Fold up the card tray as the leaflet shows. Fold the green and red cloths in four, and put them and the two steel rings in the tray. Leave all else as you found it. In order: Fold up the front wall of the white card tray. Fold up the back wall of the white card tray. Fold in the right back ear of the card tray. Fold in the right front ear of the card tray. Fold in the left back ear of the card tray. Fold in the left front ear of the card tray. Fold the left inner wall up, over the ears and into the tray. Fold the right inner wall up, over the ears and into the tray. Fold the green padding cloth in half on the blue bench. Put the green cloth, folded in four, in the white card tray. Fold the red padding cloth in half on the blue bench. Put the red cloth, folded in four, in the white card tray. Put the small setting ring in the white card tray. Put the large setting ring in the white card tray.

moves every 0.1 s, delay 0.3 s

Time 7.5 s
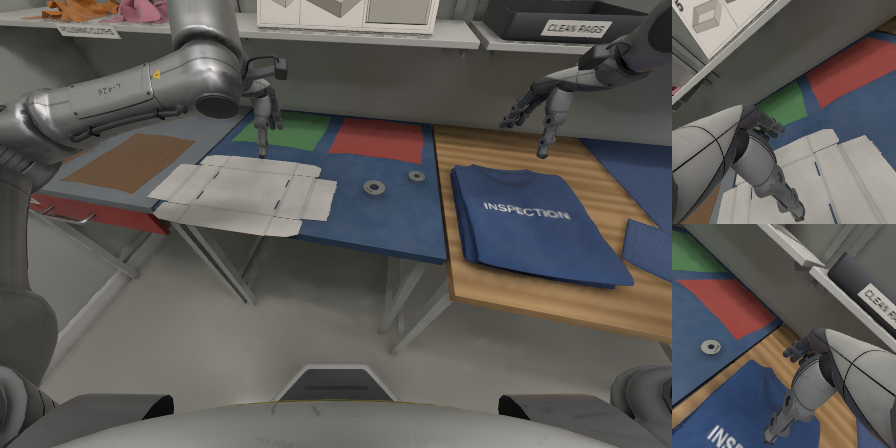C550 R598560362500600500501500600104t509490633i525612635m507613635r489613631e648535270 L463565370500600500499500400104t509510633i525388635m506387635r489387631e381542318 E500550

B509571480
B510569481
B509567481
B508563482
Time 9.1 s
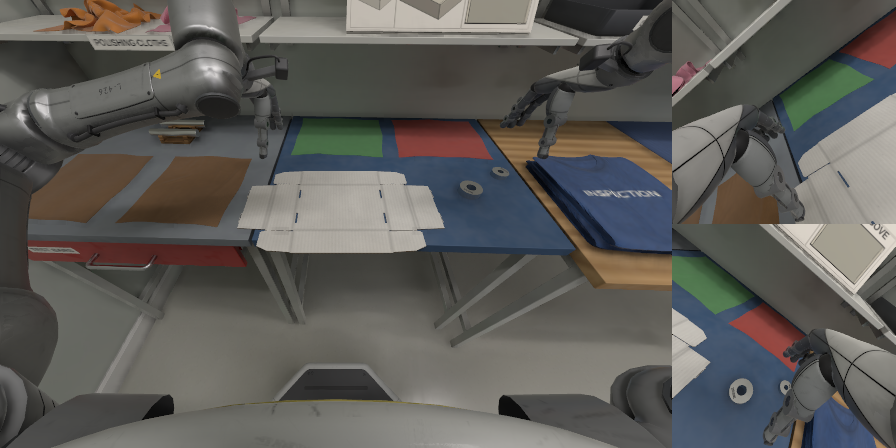C550 R599560362500600500501500600104t509490633i525612635m507613635r489613631e649535269 L464565370500600500499500400104t509510633i525388635m506387635r489387631e382542318 E500550

hold
hold
hold
R499498499 L499498499
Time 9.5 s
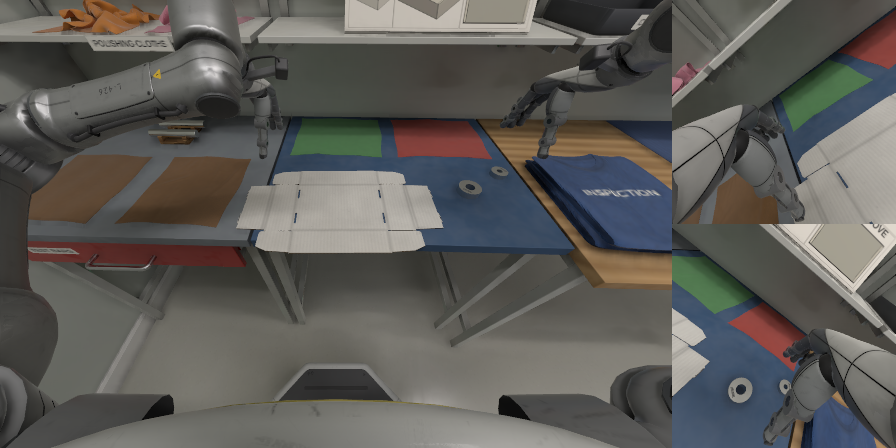C550 R599560362500600500501500600104t509490633i525612635m507613635r489613631e648535269 L463565370500600500499500400104t509510633i525388635m506387635r489387631e382542318 E500550

R499494499e499497503 L499494499e501496501
R499487499e499489502 L499487499e501489501
R499479498e499485503 L499480499e501483501
R499475498e499483504 L499476498e501480501
R499476499e499481504 L499476499e501479501
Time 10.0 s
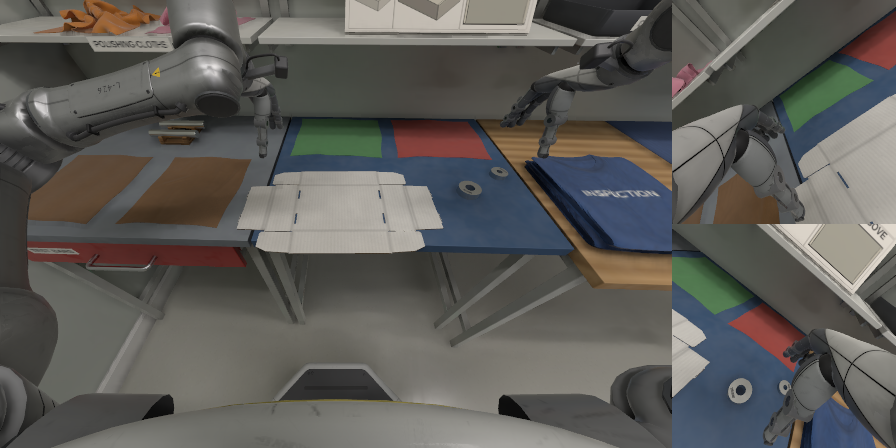C550 R599560362500600500501500600104t509490633i525612635m507613635r489613631e648535269 L463565370500600500499500400104t509510633i525388635m506387635r489387631e382542318 E500550

R499477500e499480503 L499477499e501479501
R499479499e499482503 L499480499e501482501
R499479499e499483503 L499481499e500482501
R499480499e500482502 L499481499e501482501
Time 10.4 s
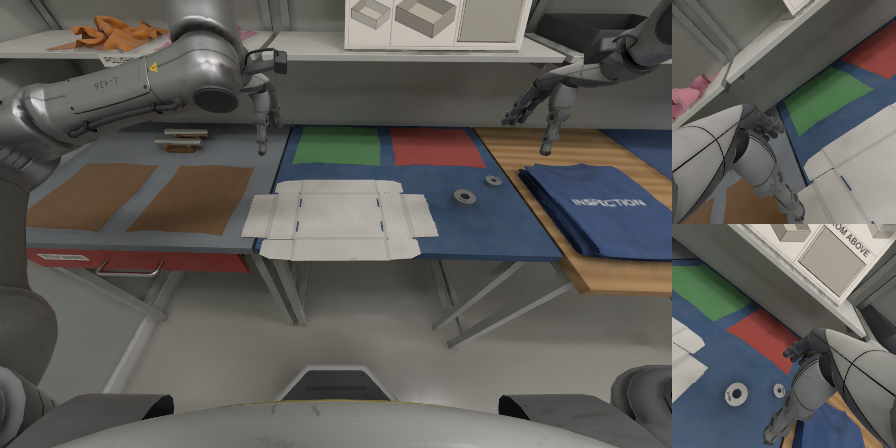C550 R598558362500600500501500600104t509490633i525612635m507613635r489613631e648535270 L463563370500600500499500400104t509510633i525388635m506387635r489387631e382542318 E500550

R500479499e500480502 L499479499e501480501
R499477498e500479502 L499477499e501479501
R499476498e499478503 L499476499e501478501
R499478499e499479502 L499479498e500479501
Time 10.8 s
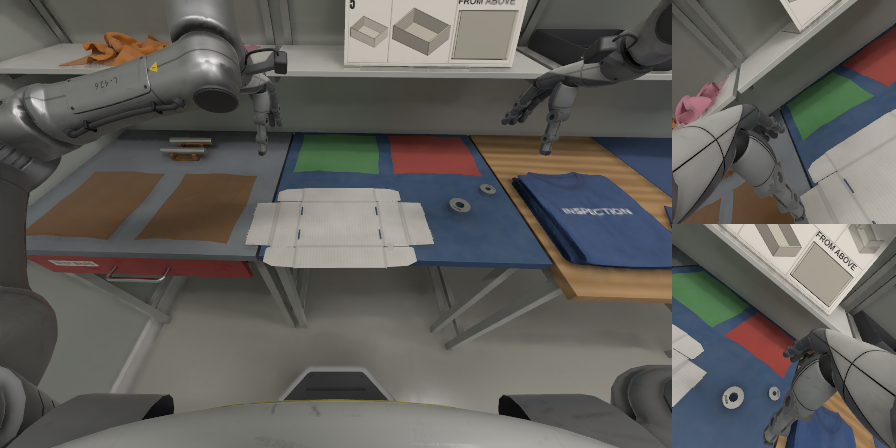C550 R598558362500600500501500600104t509490633i525612635m507613635r489613631e648534270 L463563370500600500499500400104t509510633i525388635m506387635r489387631e382540318 E500550

R499484499e500482502 L499484498e500483500
R499491499e500490502 L499491499e500491500
hold
hold
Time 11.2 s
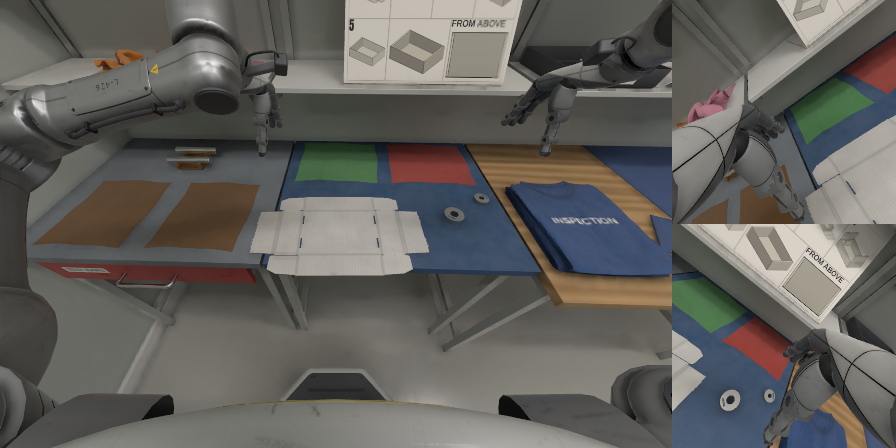C550 R599559362500600500501500600104t509490633i525612635m507613635r489613631e648535270 L463564370500600500499500400104t509510633i525388635m506387635r489387631e382542318 E500550

hold
hold
hold
Ri499500500m500497500
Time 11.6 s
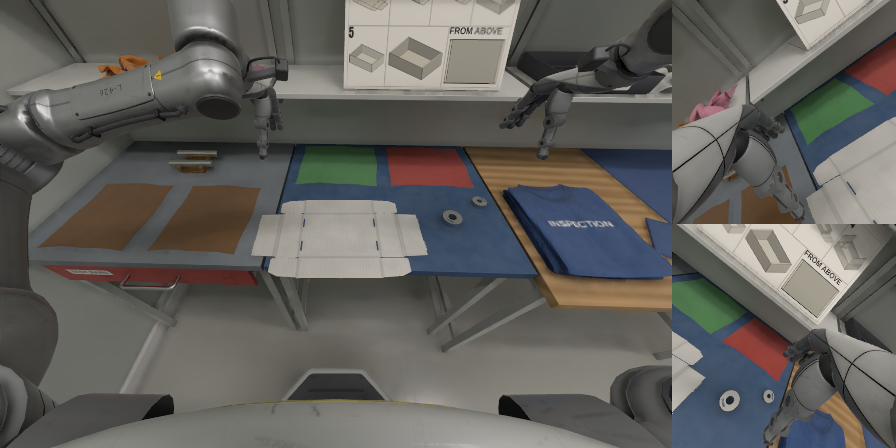C550 R599560362500600500501500600104t509490633i525612635m507613635r489613631e648535269 L463565370500600500499500400104t509510633i525388635m506387635r489387631e382542317 E500550

Ri497500500m499479497r499486501
Ri494500500m499449481r499458493
Ri493500499m500441454r500435464
Rm501459451r501448445
Rm501485465r502474453
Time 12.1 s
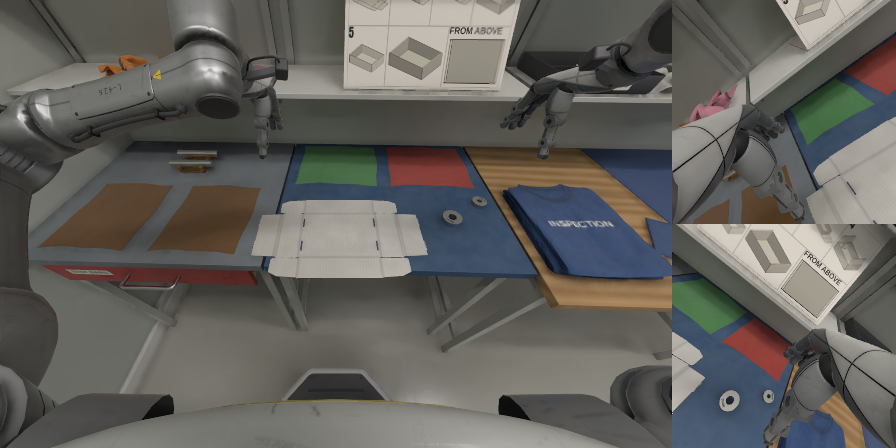C550 R599560362500600500501500600099t509490633i523612635m506599634r488605632e648535269 L463565370500600500499500400104t509510633i525388635m506387635r489387631e382542318 E500550

Rm501497487
Rm500499496r501499493
Rr500500495
hold
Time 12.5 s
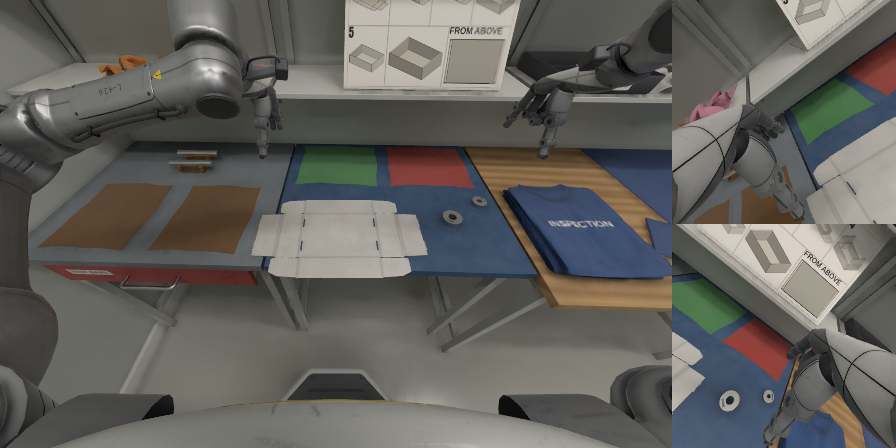C550 R599560362500600500501500600074t509490633i517612634m506548582r489543578e648535269 L463565370500600500499500400104t509510633i525388635m506387635r489387631e382542318 E500550

hold
hold
hold
hold
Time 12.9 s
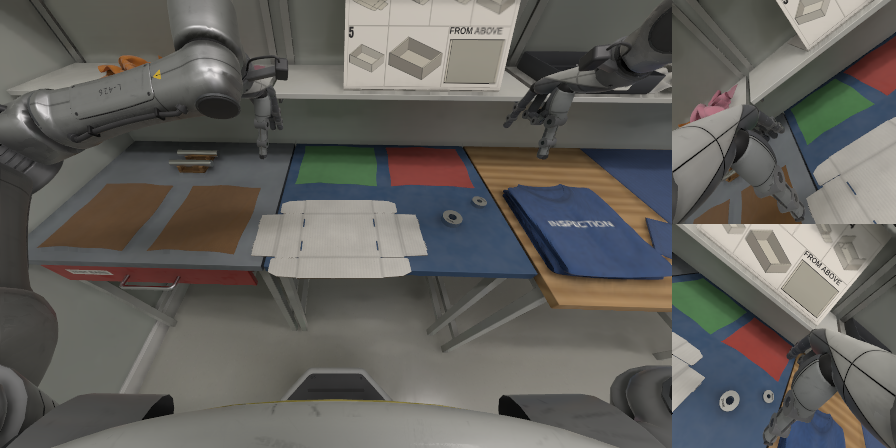C550 R599560362500600500501500600073t509490633i517612634m506547580r489543572e648535269 L463565370500600500499500400104t509510633i525388635m506387635r489387631e382542318 E500550

hold
R497500498t500502501i499498501 L500501499500501500500
R489508494501499500500t501506501i499491502 L502508497500506500500t501496501i500504501m500504500r500504500
R479517490502498500500t501509501i499487502 L505515495500511500500t501493501i500507501m500507500r500507500
R474520488502497500500t501510500i500486500 L506518493500513500500t502490500i500510500m500510500r500510500
R473520488502497500500i500490499 L506519493500514499500t502490500i500510500m500511500r500511500
R474521488502498501500i500492496 L506519494500515499500t500498500i500500499m500501500r500505500
R474521488502498501500t500502499i500491493 L507519494500514500500t500491501i500504501m500504500r500505500
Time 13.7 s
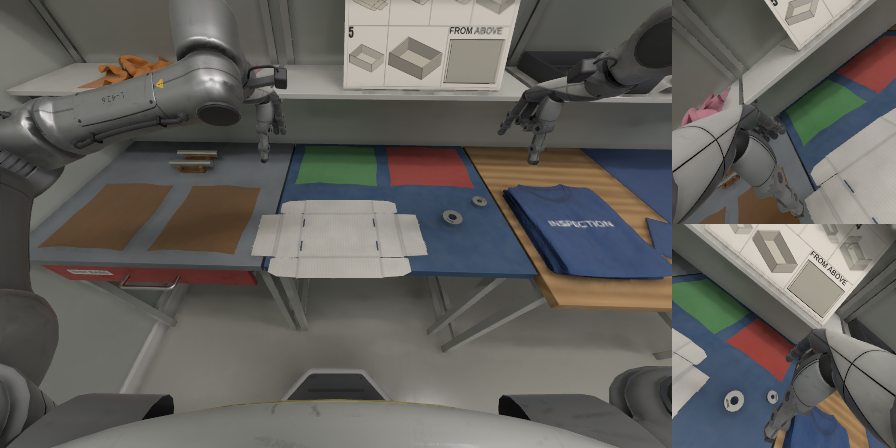C550 R594564360500600501499499600065t509494634i516604636m506547580r489543572e648535269 L465569369499600500491500400099t509506634i525392636m506391635r489391631e381544317 E500550

R474521488502497500500t501505499i500491490 L507519494500514500500t500499500i500501500m500502500r500501500
R474521488502497500500t502509496i501494493 L507519494500514499500t500498500i500504500m500505500r500503500
R474521488502497500500t502511493i500496495 L507518494501514499500t500500499m500503500
R473521488502497501500t502510490i500497498 L507518494501514499500t500497500
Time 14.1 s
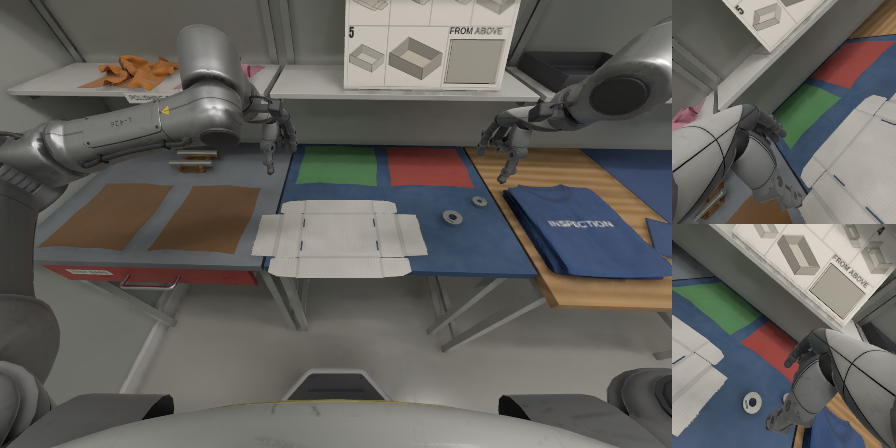C550 R583573355499600504496496600050t511502634i516590632m506547580r489543572e648539270 L468577367499600500470499405084t511498634i525398636m506398635r489400631e379550315 E500550

R474521489502497501500t502509493i500499500 L507519494500514499500t501483500i500508501m500505500
R474521489502497500500t500505501i501493498m500500499r500500498 L507519494500514500500t500500499i500501500m500501500
R474521488502498500500t499498502i500499500m500501500r500500499 L507519494500514500500t500503500
R474521488502498500500t500500498 L507519494500514499500i500497499m500498500
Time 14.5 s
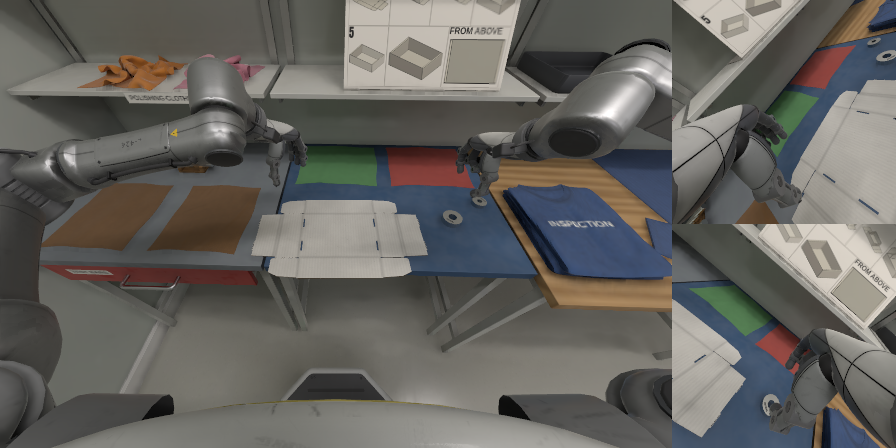C550 R572583351499600508491492599034t513515627i516582624m506547580r489543572e647544274 L472585365500600500451500413076t511495634i525402636m506403635r489403631e377556313 E500550

R474521488502497500500t501502495r500500501 L507519494500514499500
R474520487502497500500t500506499i501494498m500500498r500500499 L507518494500514500500t500501500
R474519486502497500500t500499500i500501500m500499500r500500501 L507518493500514500500
R474518485502497501500t500500499i500500499 L507519494500514500500
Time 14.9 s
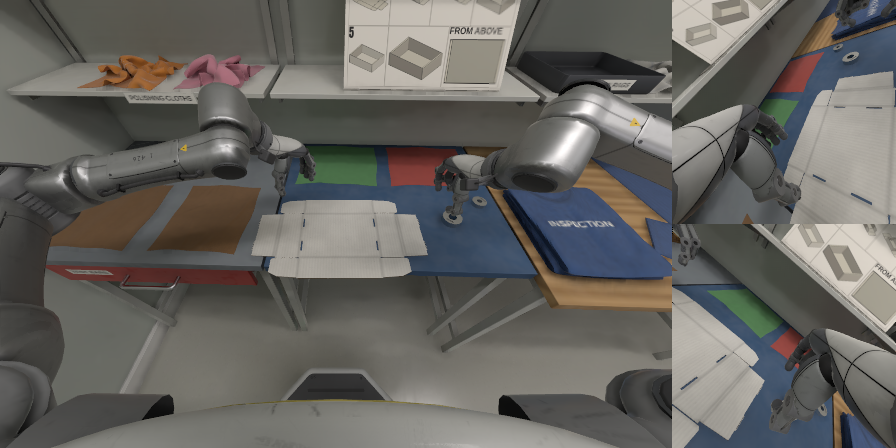C550 R561593347499599510488489599030t514517626i517580624m506547580r489543571e645551280 L475594363500600500433500426073t511493634i525404636m506404635r489403631e376561312 E500550

R473517484503498501500i499504501r500500501 L507519494500514499500
R473516484503498501500 L507518494500513499500
R477513485503498500500 L506515495500512500500
R480510486503498500500e485527512 L505513496500510500500
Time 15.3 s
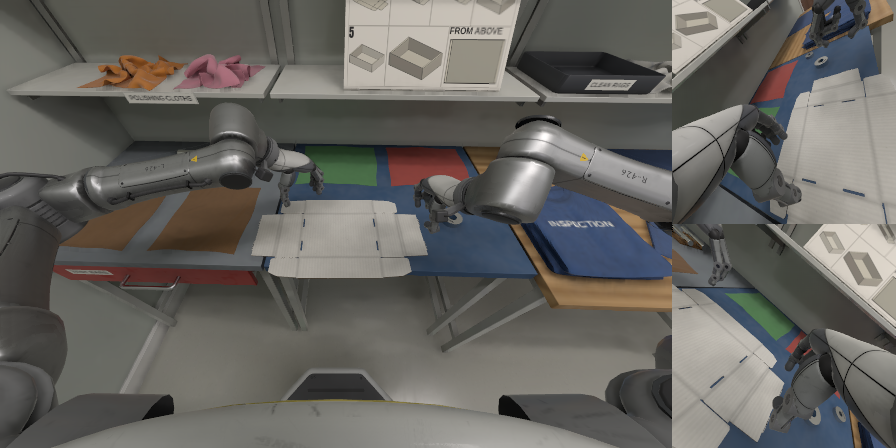C550 R550601341498599513484486598027t514519623i517579623m506547580r489543571e640560287 L478602361499600500419500441074t511494634i525404635m506404635r489403631e377565312 E500550

R482508487502498500500e477567499 L505512495500509500500
R488506491e475577489 L506514494500511500500
R496504496e485545490 L507515495500512500500
Re495513497 L505511496500508500500
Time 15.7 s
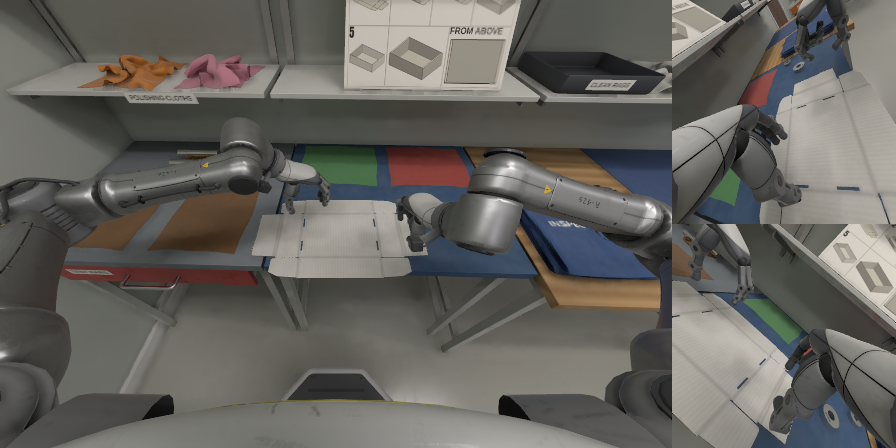C550 R540607336497598518481482596028t515520622i516581624m506547580r489543572e634571294 L481609359500600500410500457074t511494634i525404635m506404635r489403631e378568312 E500550

L502504498500503499500
hold
L499499499500500500500
L499499499
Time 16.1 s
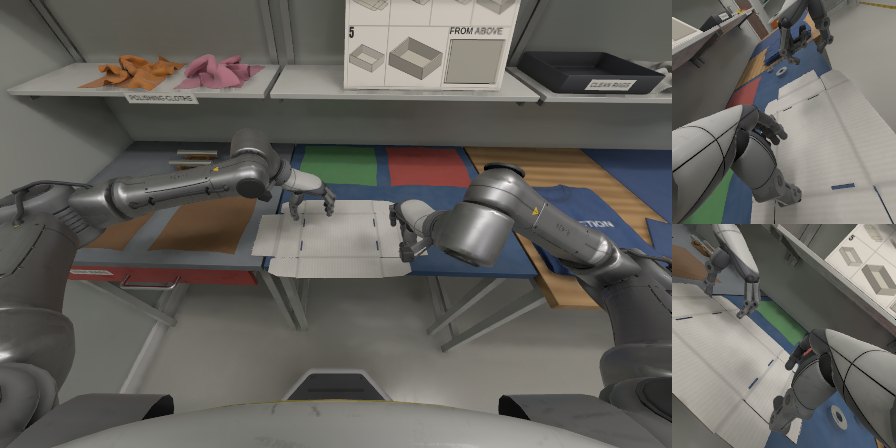C550 R537609334496598518480481596028t515520622i516581624m506547580r489543572e627591291 L483616357500600500404500471074t511494634i525404635m506404635r489403631e380570313 E500550

hold
hold
L499498499
R500498499
hold
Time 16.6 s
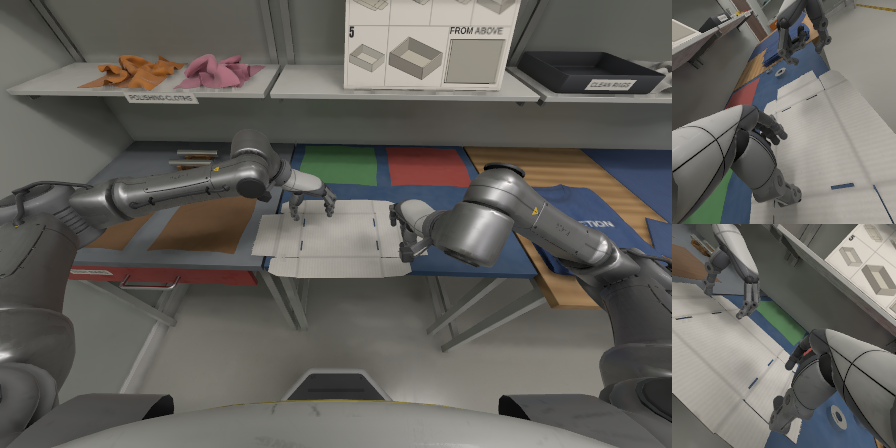C550 R537609334496598518480481596028t515520622i516581624m506547580r489543572e627591291 L483616357500600500404500471074t511494634i525404635m506404635r489403631e380570313 E500550

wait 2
R499500499
Le501496501
Re501499494 L500500499e501495500
Re502497492 Le501495499
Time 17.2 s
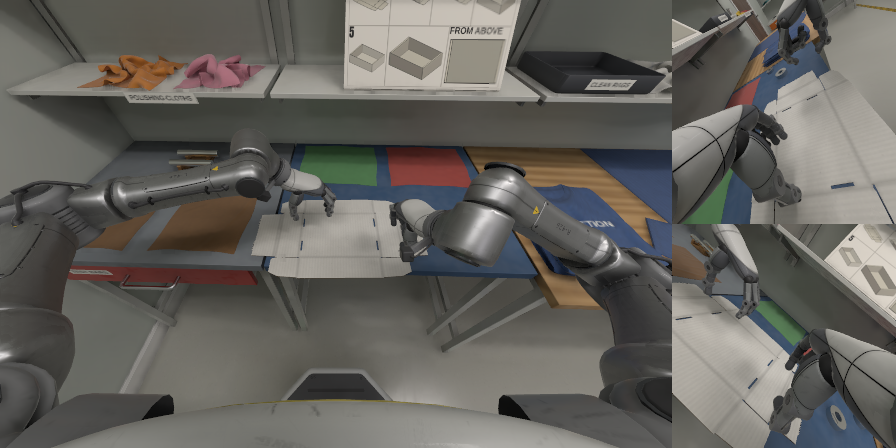C550 R537609334496598518480481596028t515520622i516581624m506547580r489543572e627590291 L483615357500600500404500471074t511494634i525404635m506404635r489403631e380570313 E500550

Re502496491 Le502496499
R500500499e502493490 Le502495498
R500500499e503492488 Le502494498
Re503490488 Le502493498
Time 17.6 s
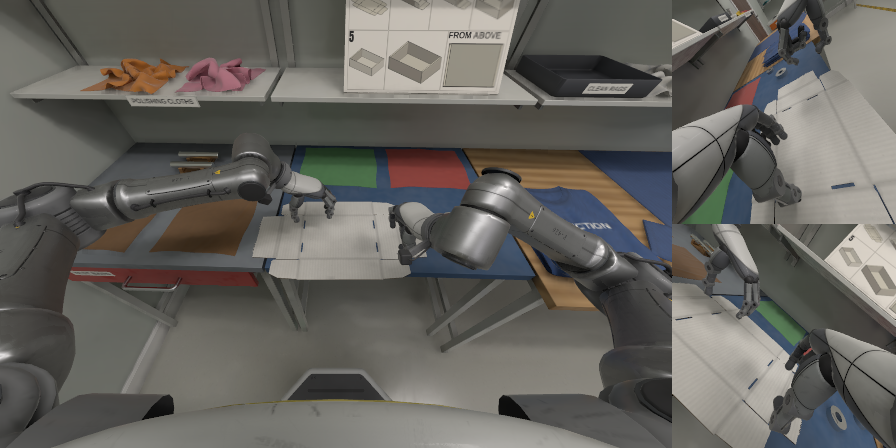C550 R537612334496598518480481596028t515520622i516581624m506547580r489543572e627593290 L483618357500600500404500471074t511494634i525404635m506404635r489403631e380571312 E500550

Re502490488 Le503492498
Re502489487 Le503492497
Re502489487 Le503492497
Re501489489 Le503492497
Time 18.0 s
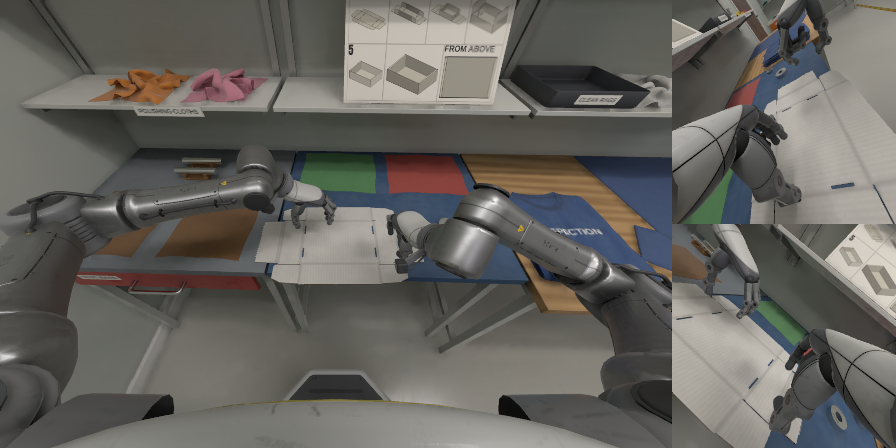C550 R537619334496598518480482596028t515520622i516581624m506547580r489543572e628596285 L483625357500600500404500471074t511494634i525404635m506404635r489403631e381575311 E500550

Re501490491 Le503493498
R500499499e501491492 L500499499e503494498
Re501493493 Le502495499
Re500494496 L500498499e502496499
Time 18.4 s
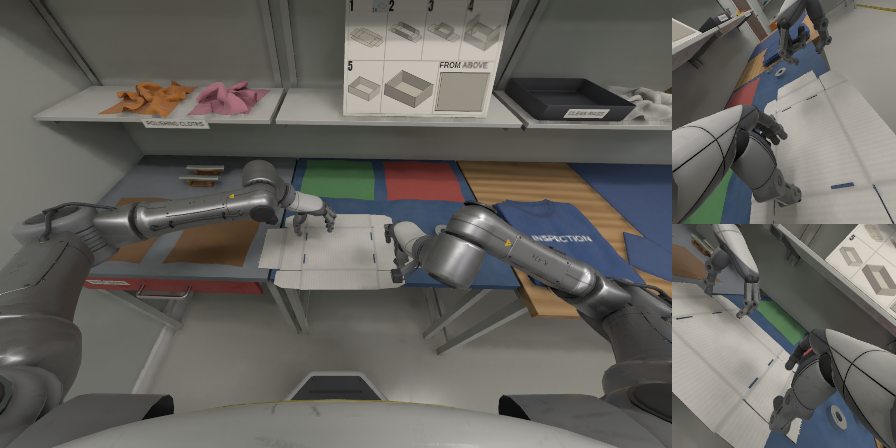C550 R537628334496598518480481596028t515520622i516581624m506547580r489543572e628600280 L483635357500600500404500471074t511494634i525404635m506404635r489403631e381580310 E500550

R499498499 Le501497500
hold
R500499499
hold
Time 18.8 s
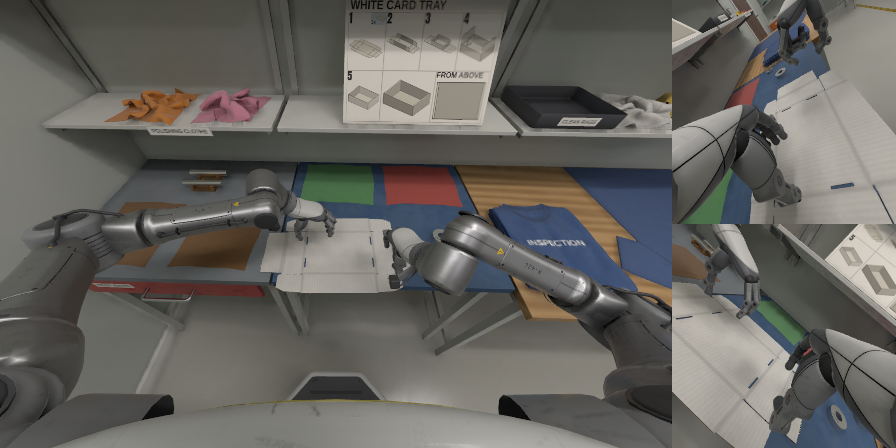C550 R537633334496598518480481596028t515520622i516581624m506547580r489543572e628602277 L483640357500600500404500471074t511494634i525404635m506404635r489403631e382583309 E500550

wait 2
R499499498500500501500
R497500496498500503500
R493502492495500506500
R489504487492501510500
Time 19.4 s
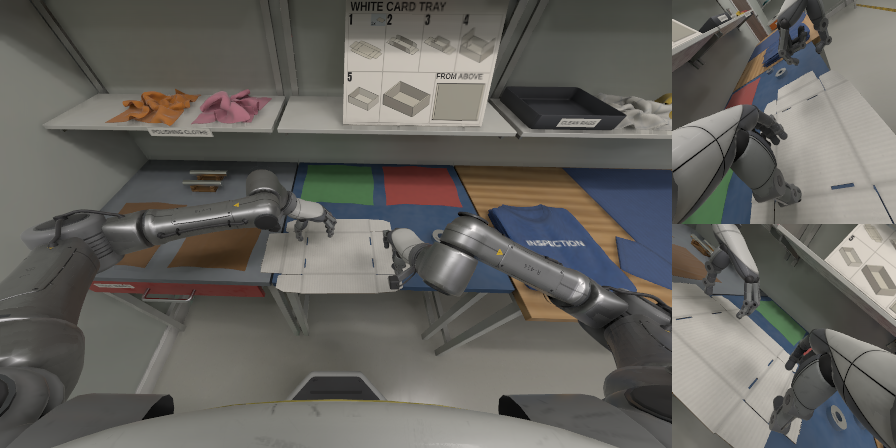C550 R537634334496598518480481596028t515520622i516581624m506547580r489543572e628603277 L483640357500600500404500471074t511494634i525404635m506404635r489403631e382583309 E500550

R484505482489502514500
R480505477486502518500
R476502473482504523500e500508485
R473497470478506527500e500509483
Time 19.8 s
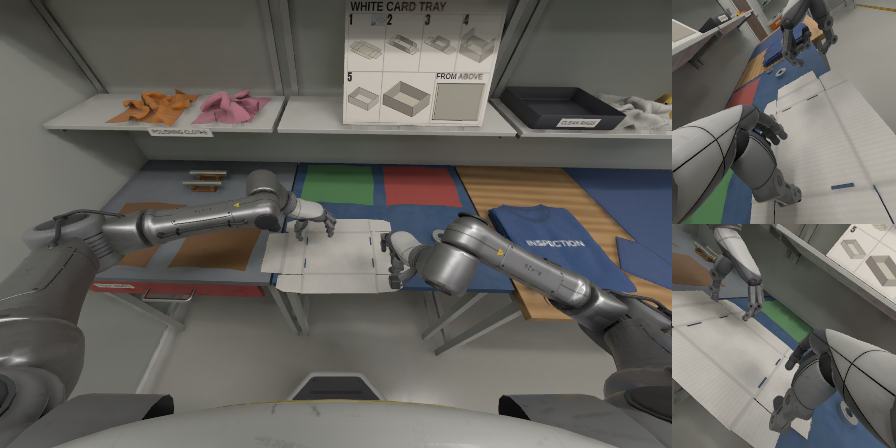C550 R534635330488599512482486597028t515520622i516581624m506547580r489543572e628604275 L483640357500600500404500471074t511494634i525404635m506404635r489403631e382583309 E500550

R472490470475508531500e499512480
R472481472472511535500e499514476
R474473476468514538500e499513473
R479463484464516540500e499513471
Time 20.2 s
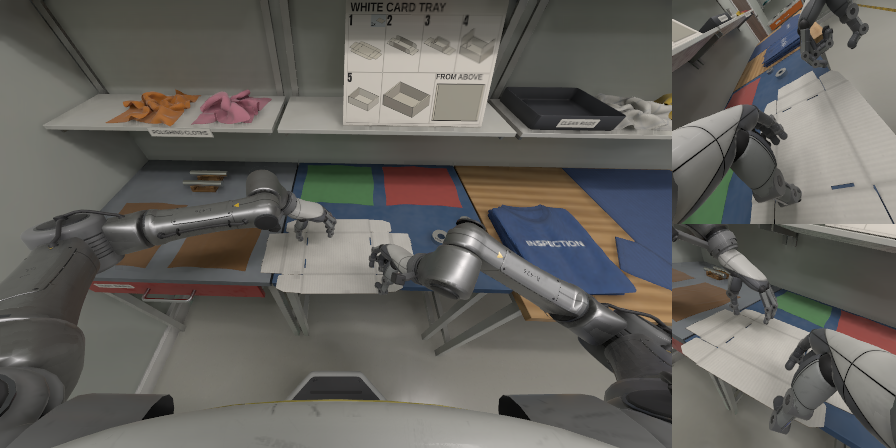C550 R523636319457590489489507599028t515520622i516581624m506547580r489543572e628608269 L483640357500600500404500471074t511494634i525404635m506404635r489403631e382583309 E500550

R488455495461519543500e497514467
R498451507458523545500e496514464
R511449520454526548500e495513462
R522451531448528552500e492513463
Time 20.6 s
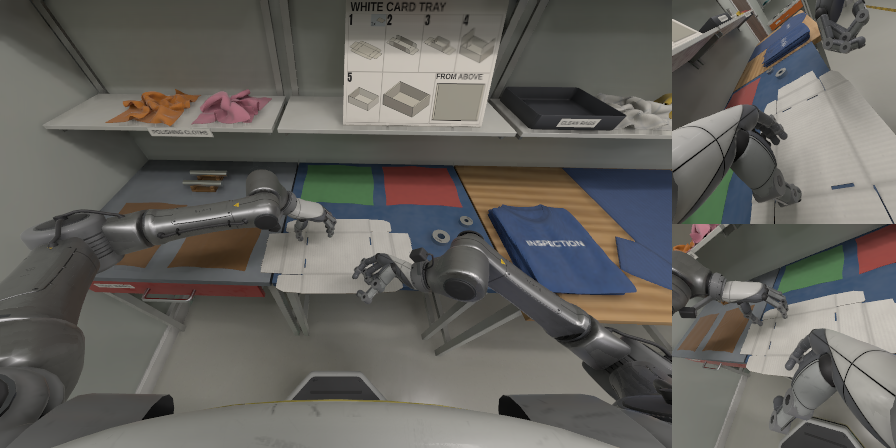C550 R510623308415544470494547588028t515520622i516581624m506547580r489543572e627614258 L483640357500600500404500471074t511494634i525404635m506404635r489403631e382583309 E500550

R526458536442527555500e491512470
R521471533439523554500e490511480
R515486527439517552500e489510488
R509499521441513549500e489510492
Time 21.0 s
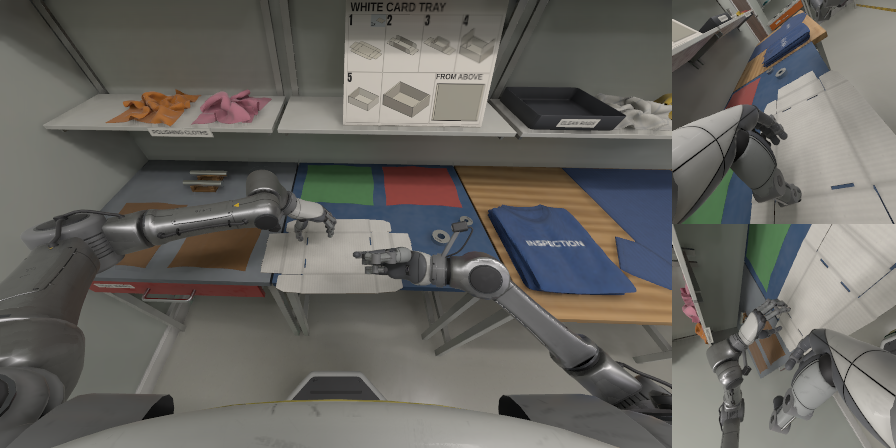C550 R513599317406466503471584547028t515520622i516581624m506547580r489543572e625619244 L483640357500600500404500471074t511494634i525404635m506404635r489403631e382583309 E500550

R506511516442511547500e489510494
R504522512443510545500
R502532507444509543500
R499538501445509541500e493506497
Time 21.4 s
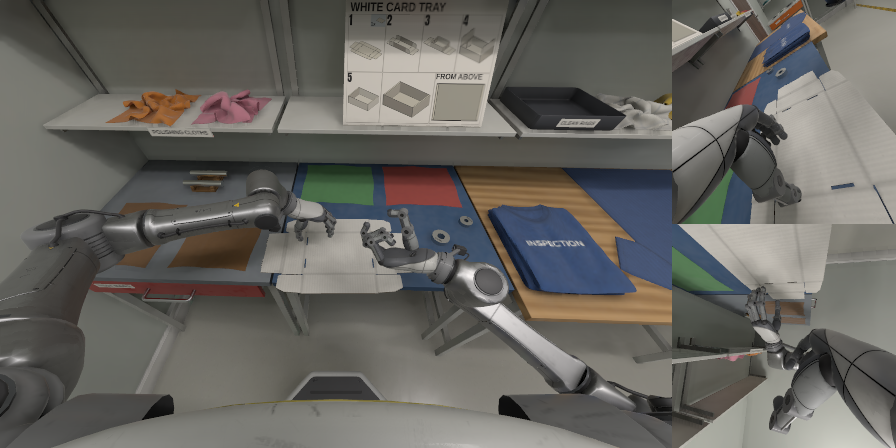C550 R523590333455445570418557492028t515520622i516581624m506547580r489543572e623622238 L483640357500600500404500471074t511494634i525404635m506404635r489403631e382583309 E500550

R496542495447510539500e495504499
R494543490450510535500e496504500
R492543485454510531500e496504500
R491541481458511527500e497503500
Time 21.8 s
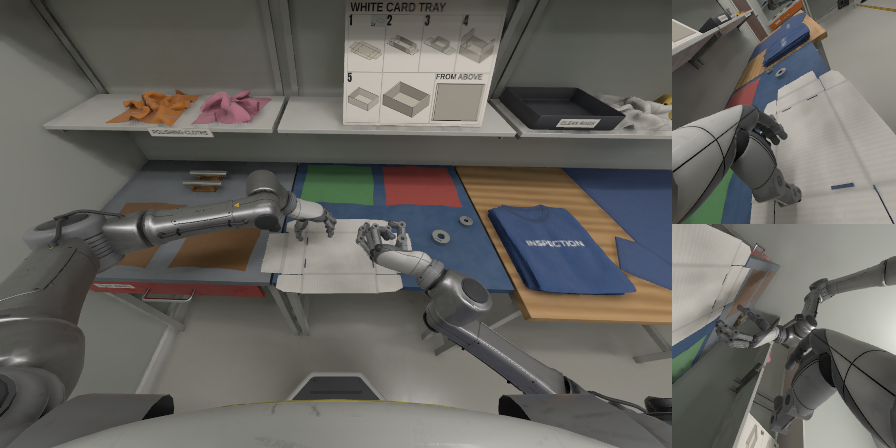C550 R525603338485492599401493485028t515520622i516581624m506547580r489543572e619625236 L483640357500600500404500471074t511494634i525404635m506404635r489403631e382583309 E500550

R491537479462511523500e497502501
R492532478466510519500e498501501
R492527479471509516500e498501502
R493522481476508512500e499501502
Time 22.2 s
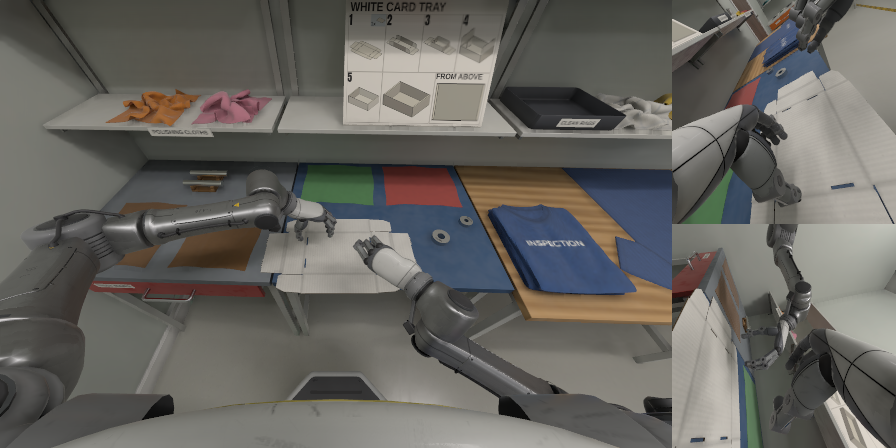C550 R523624333487554583419446522028t515520622i516581624m506547580r489543572e617626235 L483640357500600500404500471074t511494634i525404635m506404635r489403631e382583309 E500550

R495517484481507509500e499501503
R497512488486505506500e500500503
R498508492491503504500e500500503
R499503496
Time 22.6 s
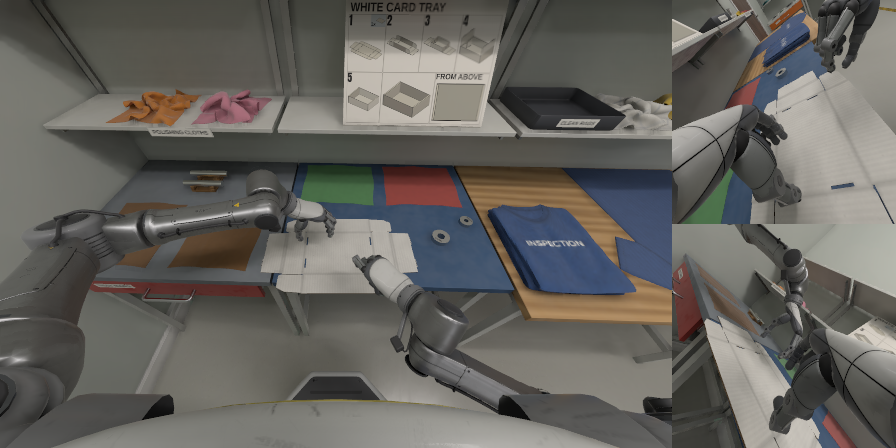C550 R518640322477583550443447562028t515520622i516581624m506547580r489543572e616627234 L483640357500600500404500471074t511494634i525404635m506404635r489403631e382583309 E500550

hold
hold
R500500499 L500500498t500501500i500501500
R499503499 L502505497500503500500t500498500i500504500m500504500r500504500
